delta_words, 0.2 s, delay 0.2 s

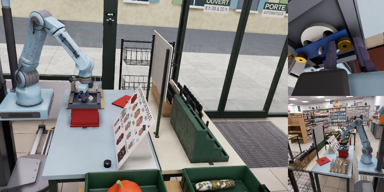R -283 640 1326, 1 100 0, -7 0 -100, 30. Base. Camera 1625, 4 42 91, 100 -9 0

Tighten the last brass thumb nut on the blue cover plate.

R left 12 near 5 ccw 50 B500500500
